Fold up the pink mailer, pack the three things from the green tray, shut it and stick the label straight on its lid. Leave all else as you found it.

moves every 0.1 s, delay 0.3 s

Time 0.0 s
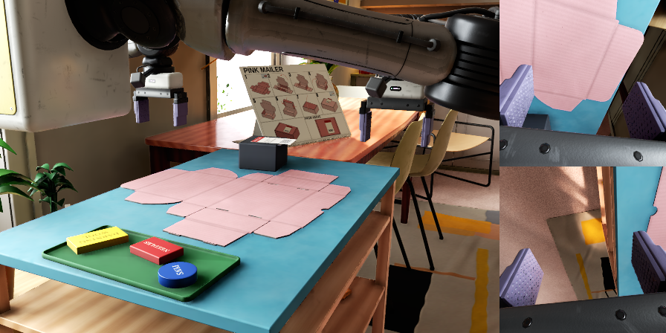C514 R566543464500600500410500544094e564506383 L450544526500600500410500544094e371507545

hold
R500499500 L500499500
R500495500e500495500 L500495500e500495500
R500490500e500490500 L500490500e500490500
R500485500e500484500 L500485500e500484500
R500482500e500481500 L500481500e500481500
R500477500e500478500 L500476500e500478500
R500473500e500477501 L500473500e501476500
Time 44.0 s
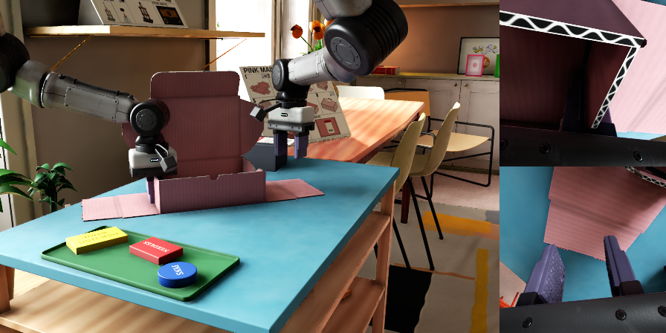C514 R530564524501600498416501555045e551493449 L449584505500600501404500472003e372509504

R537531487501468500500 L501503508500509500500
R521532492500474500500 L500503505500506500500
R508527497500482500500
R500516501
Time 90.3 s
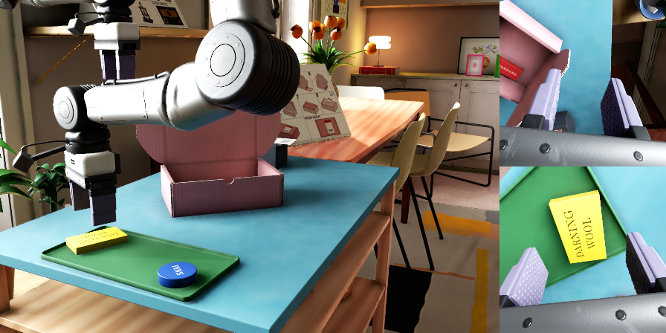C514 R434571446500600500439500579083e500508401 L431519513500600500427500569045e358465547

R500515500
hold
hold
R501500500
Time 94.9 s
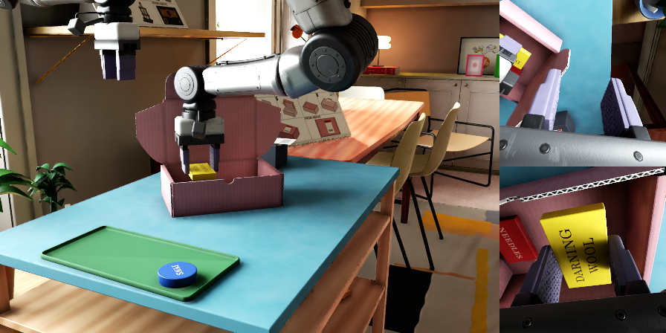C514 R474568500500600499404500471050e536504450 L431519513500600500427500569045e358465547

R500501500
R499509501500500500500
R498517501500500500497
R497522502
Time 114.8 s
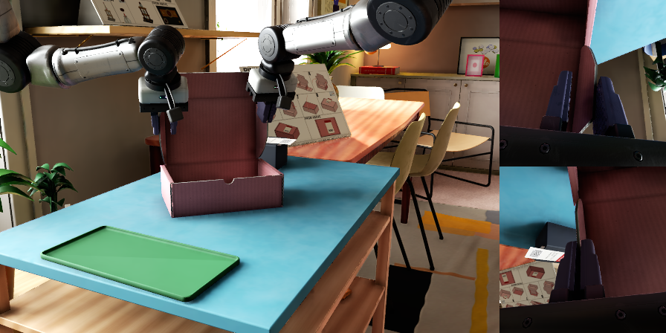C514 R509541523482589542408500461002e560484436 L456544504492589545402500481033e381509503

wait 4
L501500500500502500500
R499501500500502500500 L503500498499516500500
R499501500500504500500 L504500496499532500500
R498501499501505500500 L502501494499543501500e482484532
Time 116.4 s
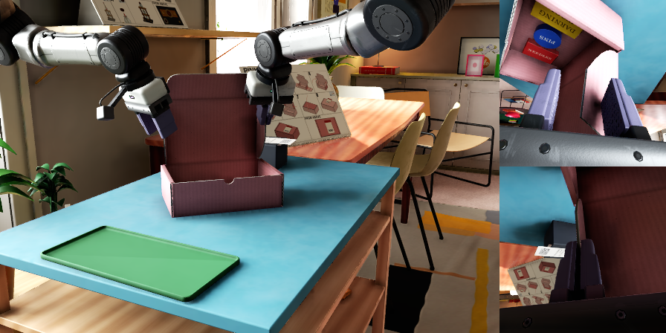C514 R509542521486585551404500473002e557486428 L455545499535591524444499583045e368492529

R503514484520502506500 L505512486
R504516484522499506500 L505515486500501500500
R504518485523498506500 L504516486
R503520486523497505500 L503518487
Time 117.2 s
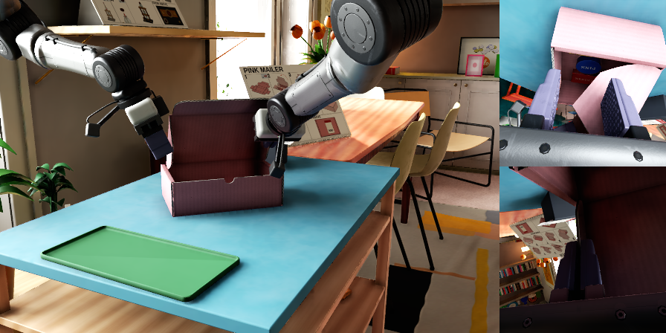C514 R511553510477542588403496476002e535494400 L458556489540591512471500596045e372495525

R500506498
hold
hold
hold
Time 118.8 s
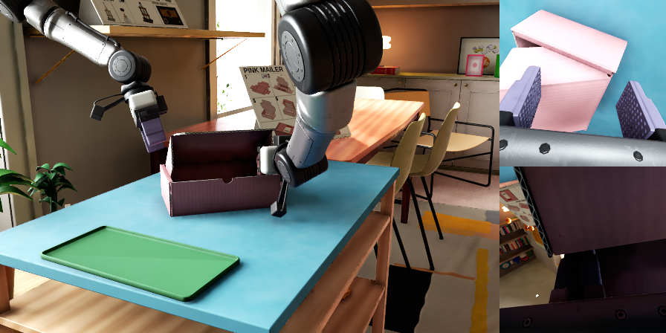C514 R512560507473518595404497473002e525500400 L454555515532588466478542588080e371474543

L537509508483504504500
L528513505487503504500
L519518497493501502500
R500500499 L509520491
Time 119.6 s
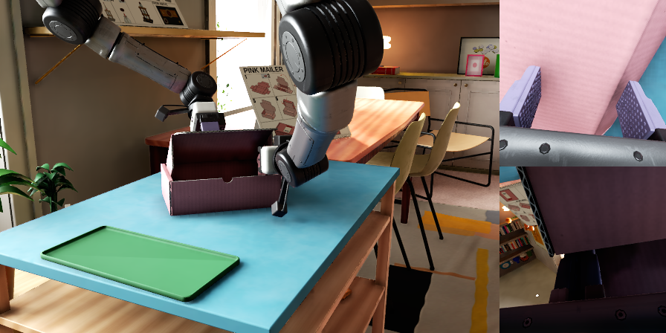C514 R512560507473517595404498473002e525500400 L479563519520571432480571568080e405486527

hold
R500500500500500500520
hold
hold
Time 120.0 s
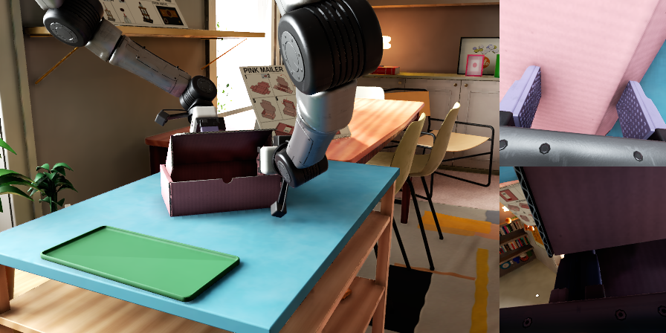C514 R512560507473518595404498473002e525500400 L479563519520571432480571568080e405486527

R500500500
hold
hold
hold
hold
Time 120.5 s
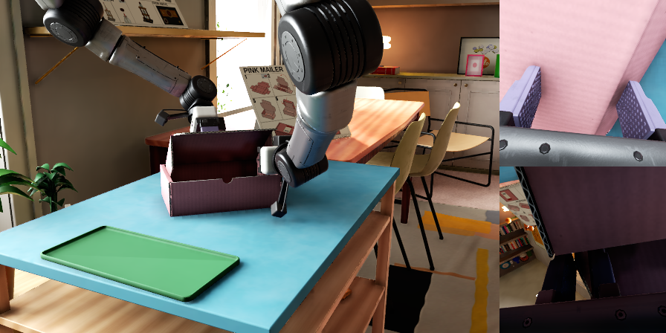C514 R512560507473518595404498473022e525500400 L479563519520571432480571568080e405486527

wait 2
R501500498
R503498489
R506496477
R510494466
R511492461
R508489459 L500501499
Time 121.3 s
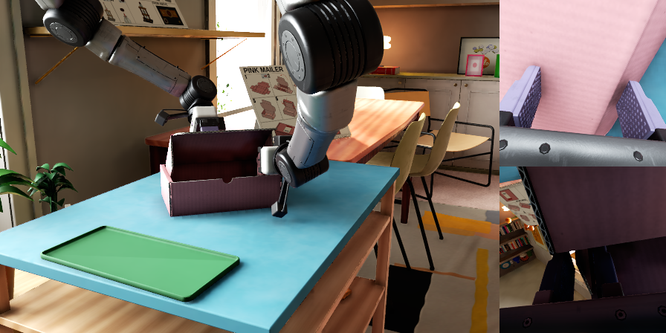C514 R513559504473517595404497473022e525498396 L478563519520571432480571568080e405486527

R501486462499500500500
R490481470495500498500
R478477480490499496500
R470475488487499496500
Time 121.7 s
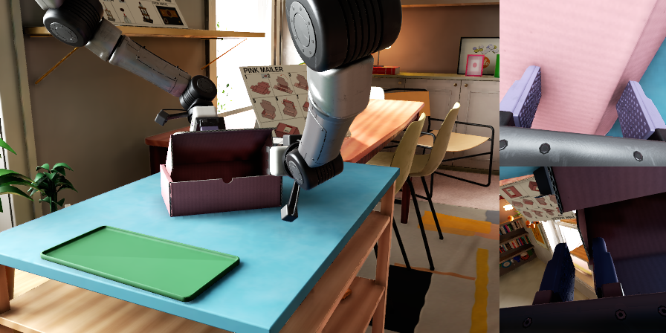C514 R516555488473518595404497473022e526489384 L478563519520571432480571568080e405486527

R468474493486499495500
R467474495486499495500
R468475496485499495500
R472479496485499495500
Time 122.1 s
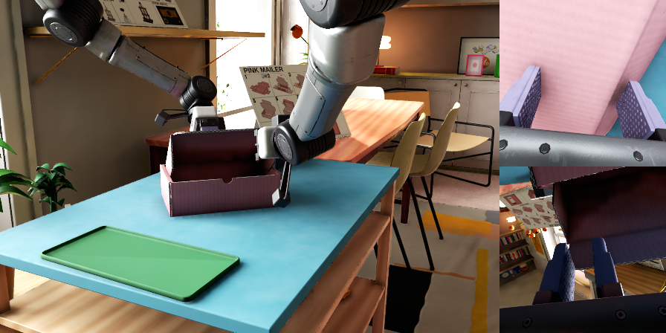C514 R507546481474533591404498473022e527478375 L478563519520571432480571568080e405486527

R480485496487499495500
R489492497492499497500
hold
hold
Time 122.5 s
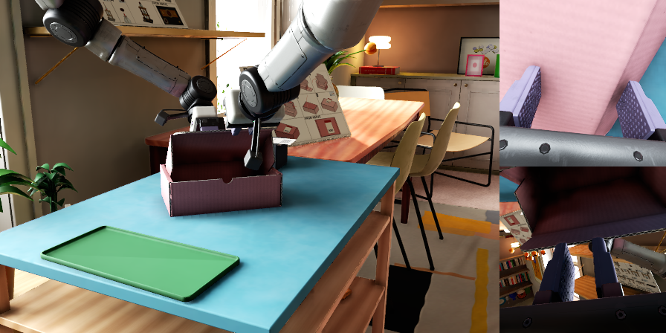C514 R495536479476553581404500472022e530474373 L478563519520571432480571568080e405486527

hold
R497506508 L499500500500500500500
R494511516500501500500 L499500500499500500500
R493511518
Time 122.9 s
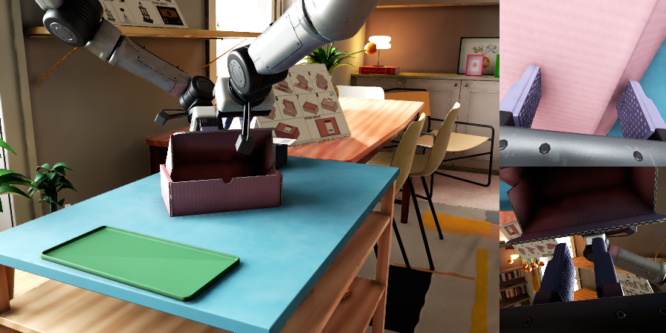C514 R493535478477558578404500471022e531473373 L478563519520571432480571568080e405486527

R495510512 L500500500499500500500
R498513505
R499518502 L501501498501500500500
R499520502 L501501498501500500500
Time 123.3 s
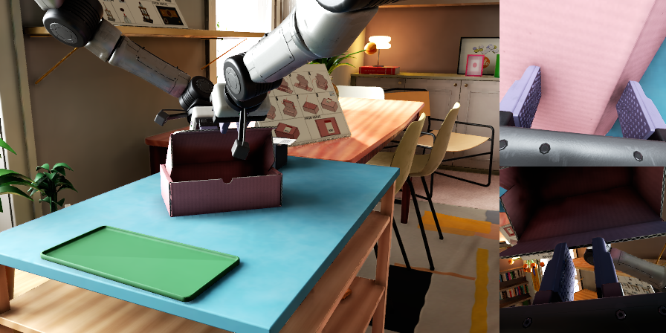C514 R491539484477558579404500472022e529480378 L478563520520570431480572567080e405486527

R499520503 L501501498500500500500
R499520505
R498519506
R498518507 L501501499501500500500
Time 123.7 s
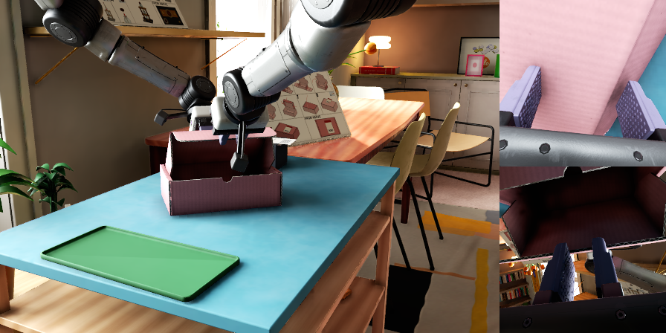C514 R491546484477558578404500472022e527483380 L478563520520570431480572567080e405486527

R498517508 L501501499502500500500
R497516510
R497514511
R498509507 L500500500501500500500
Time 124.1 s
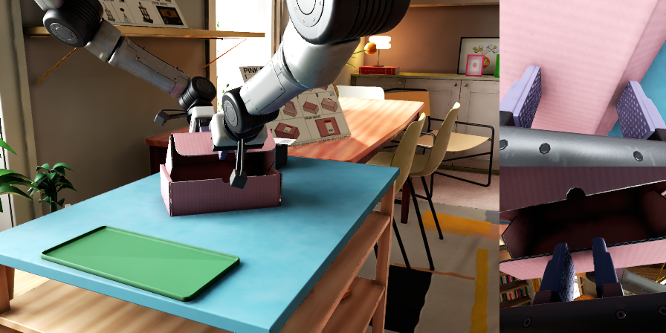C514 R491553486477558578404500472022e525488383 L478563519520570431480572567080e405486527

R499504503 L500500500
hold
hold
R499506505 L499500500501500501500
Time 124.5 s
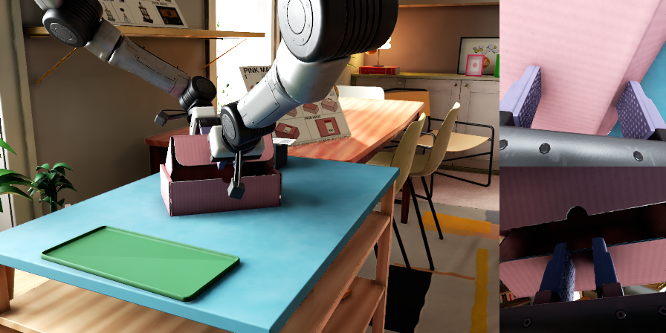C514 R490558489477557579404500472022e524491386 L478563519520571433480570568080e404486527

R498510508 L499501501503500501500
R497512509 L499502501505500501500
R498511507 L500502500506500502500
R499512504 L500503498507500503500
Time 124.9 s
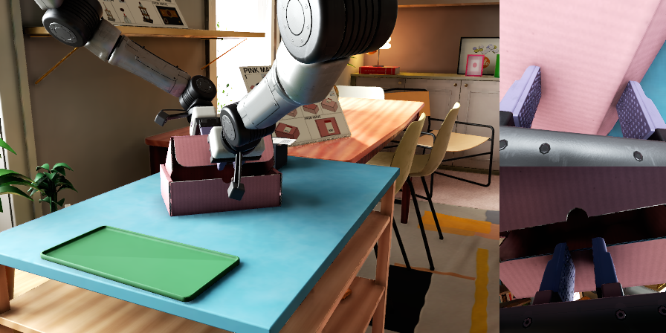C514 R489559490477557579404500472022e523493387 L478563519520572434480569569080e404485528

R500512501 L501503497508500503500
R500512499 L501504497508500502500e501493506
R500511498 L501504497508500502500e502493506
R501510498 L501504497508500502500
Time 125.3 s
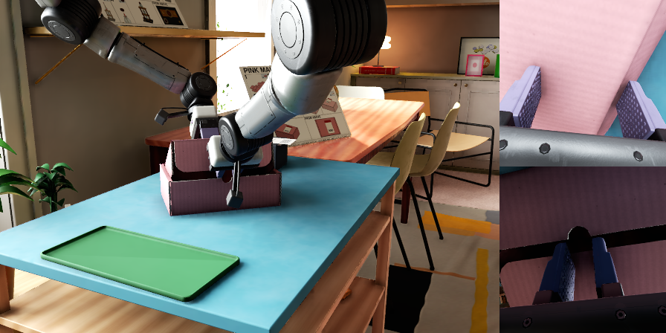C514 R489564492477557579404500472022e522495390 L478564520518578440478562575080e403484530

R500508498 L500503497508500502500
R501504498 L500503498508500503500
R501500496 L500504499509500503500
R503492489 L500505499511501503500
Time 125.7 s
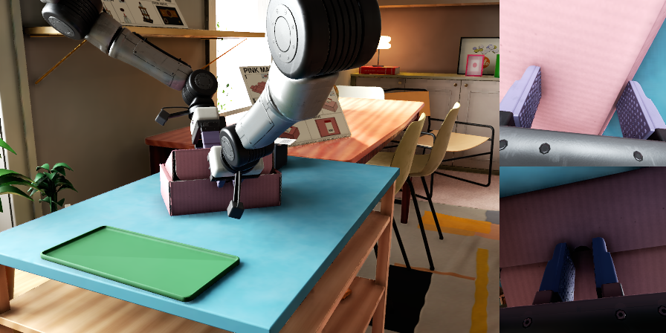C514 R489568491477558578404500472022e520496390 L478565519516585449476553581080e403481532

R505487482 L500506499514501504500
R505490485 L500507498516500505500
L500507497516500505500
L500507498515500505500
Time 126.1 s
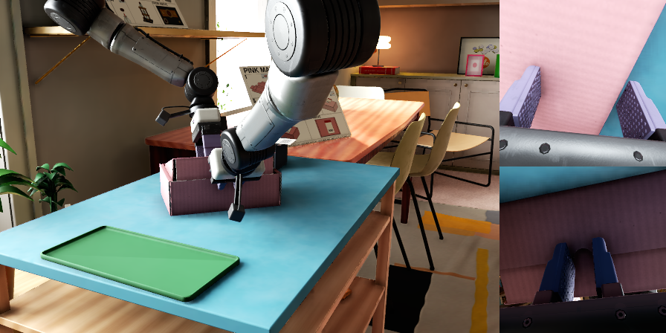C514 R490566488477557579404500472022e521493386 L478566519512591461474541588080e405478534

L500506498514500505500e510500494
R500500498 L500505498511500503500e505505494
L500504498507500502500e502507494
L500504499
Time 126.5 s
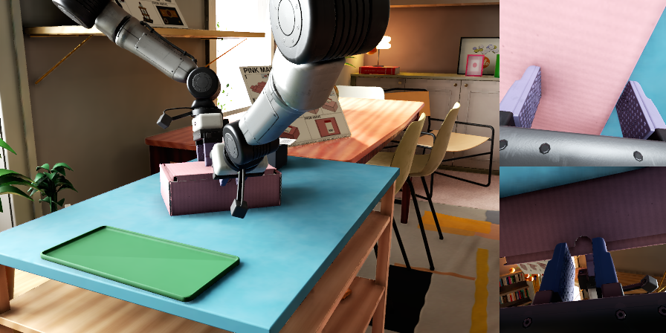C514 R491565485477557579404500472022e521491385 L478568518505598481472519594080e410476533

L500505499502500501500
hold
hold
hold
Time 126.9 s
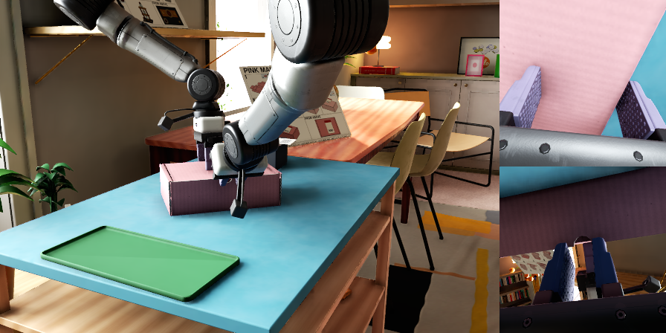C514 R491565485477557579404500472022e521491384 L479568518503599489472512595080e410477532

hold
R501500498
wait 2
R500500499
hold
R501499499500500501508 L500503499502500501460
R510493498499501507500 L501494500504500501460
R521486497498502514500 L502482502505500502460
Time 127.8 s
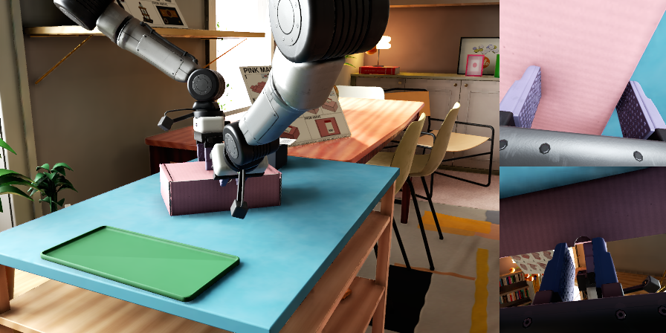C514 R491565485477557579404500472022e521491384 L479568518503599489472512595080e410477532

R535478497497502518500 L509467509505500501500
R545472498496502519500 L513460514504500501460
R551467503496502519500 L514464515505500502460
R552467509495502518500 L512474512504500502460e511481506
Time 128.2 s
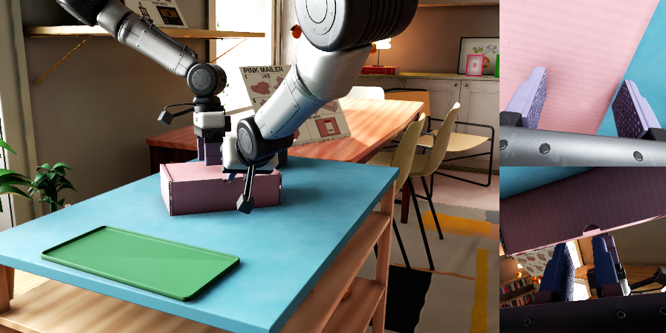C514 R499560483470555578405484474030e535485386 L480561519502600494472506596062e411472535

R547468522495501518500 L507487507502500501460e507488503
R541471536495501518500 L502496504501500500466
R531477547495501517500e534477551
R522482551494501516500e520492546
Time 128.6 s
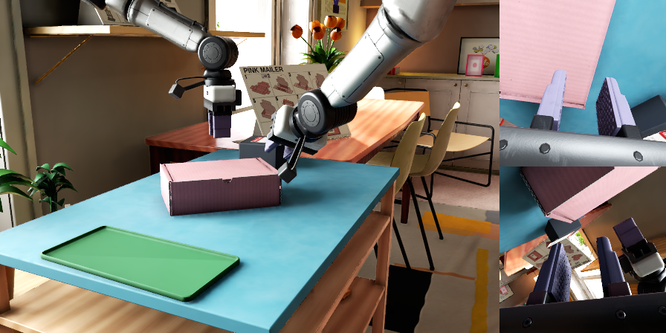C514 R519546487457551575412457479030e561465399 L485550524500600499472500596026e414465538

R512488550494501514500e511502540
R508491548494501513500e507506538
R505493547494501513500
R504493548494500513500
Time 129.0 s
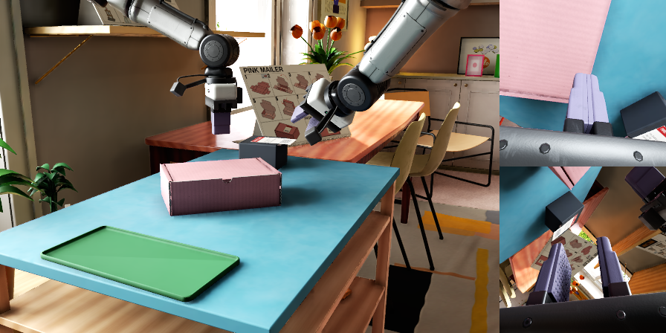C514 R530538507447545572424437484030e572460419 L484550524500600500472500596000e414465538

R503493551494500513500
R504492556493500514500
R505491560491500515500
R505490564491500516500
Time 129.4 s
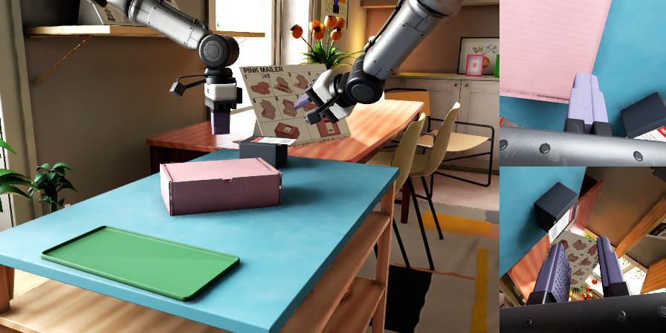C514 R532535527439541568437423490030e573463435 L484550524500600500472500596000e414465538

R505490565490499516500
R504491563490499515500
R505491561490499514500
R505493553492500511500
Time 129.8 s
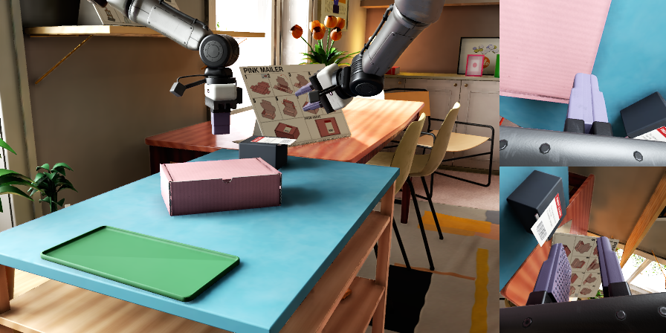C514 R534532553430534563457410501030e569468458 L485550524500600500472500596000e414465538

R504494541
R503497525
R502499511
R501501502500500500500
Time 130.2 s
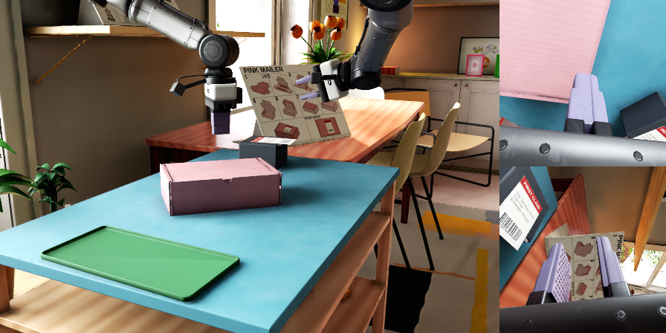C514 R535528575424530558471405510030e559470480 L484550525500600500472500596000e414465538

hold
hold
hold
R500501500 L500499500
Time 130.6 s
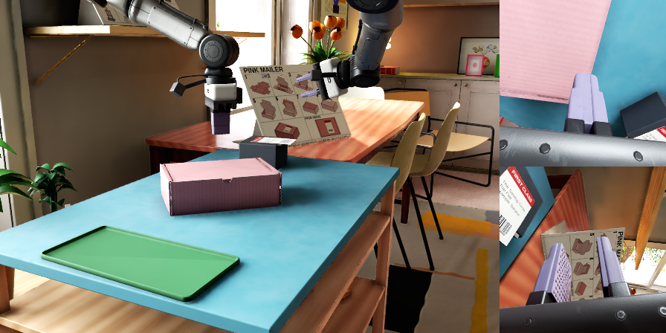C514 R536528577424530558471405510030e557471483 L484550524500600500472500596000e414465538

R500503500
R500506500e500507499 Le499502502
R500509500e501511498 Le499504504
R500512500e501513498 Le498505505
R500513500e501514499 Le498505506
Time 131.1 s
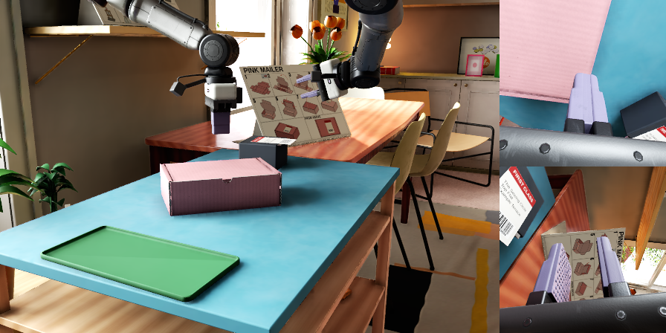C514 R536529578424530558471405510030e557472483 L484550524500600500472500596000e414465539

R500516500e500516499 L500499500e498506506
R500518500e500519499 Le498507506
R500520500e500520500 Le498508507
R500521500e501521500 Le498509507
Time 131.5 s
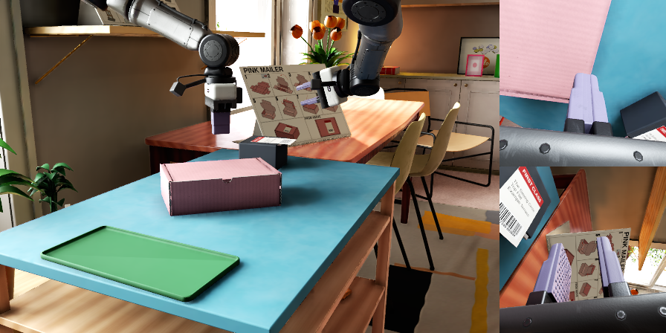C514 R536535577424530558471405510030e557478482 L484550524500600500472500596000e413467541

R500522500e501522500 Le498509507
R500522500e500522500 Le498509506
R500522500e500522500 Le498509506
R500521500e500522500 L500500500e498509505
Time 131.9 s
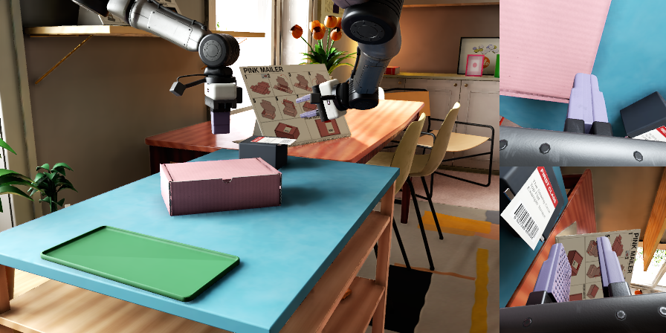C514 R536544577424530558471405510030e557487483 L484550524500600500472500596000e412471544

R500520500e500521500 Le498508505
R500518500e500519500 Le499508504
R500517500e500517500 Le499507504
R500515500e500515500 L500501500e499506503
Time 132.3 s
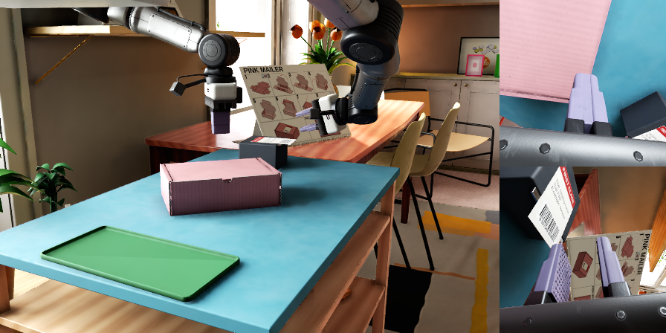C514 R536553577424530558471405510030e557496482 L484550524500600500472500596000e411474546

R500512500e500512500 Le499505502
R500509500e500509500 Le500504502
R500506500e500506500
R500503500e500503500 L500501500
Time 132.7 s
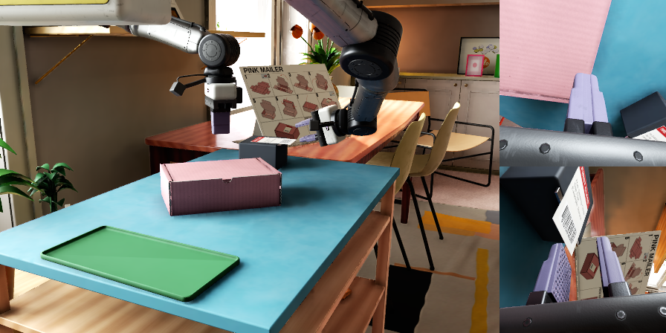C514 R536559577424530558471405510030e557502482 L484550524500600500472500596000e411477547

hold
hold
R496505504
R491509507
R487509510
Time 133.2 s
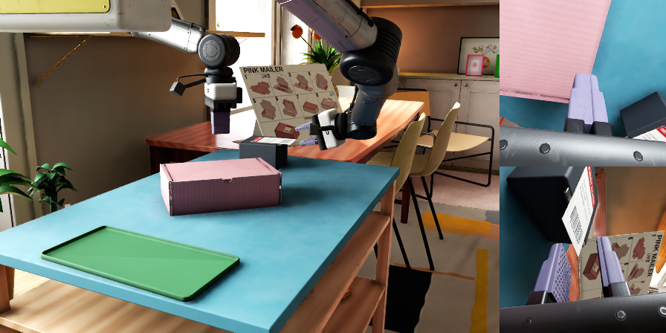C514 R536561577424530558471405510030e557504482 L484550524500600500472500596000e411477548

R487507511
R487504511
R488502510
R492501506
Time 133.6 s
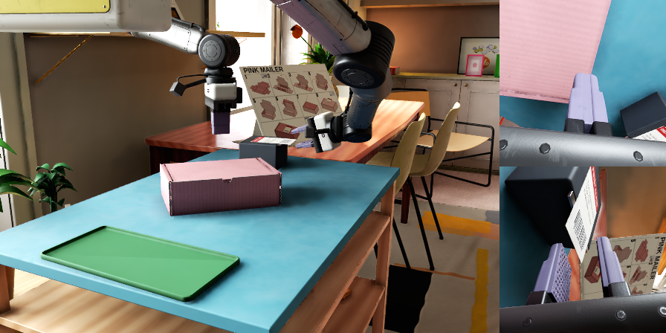C514 R532564580424529558471405510030e553506487 L484550524500600500472500596000e411477548

hold
hold
hold
R500499500501500500470
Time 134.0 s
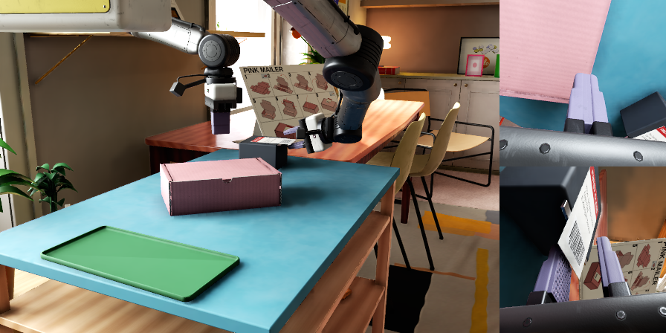C514 R528564584424529558471405510030e550507489 L484550524500600500472500596000e411477548

hold
R500499500
hold
hold
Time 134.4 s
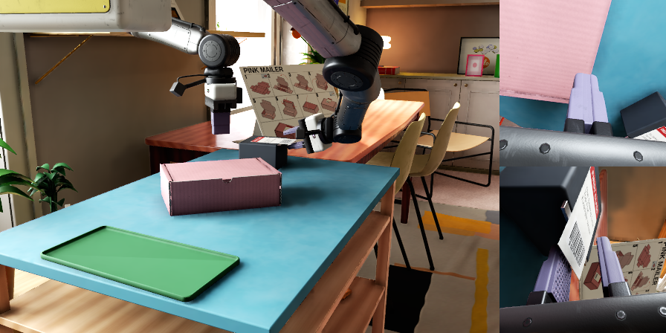C514 R528564584424529559471405509030e551507489 L484550524500600500472500596000e411477548

hold
hold
hold
hold
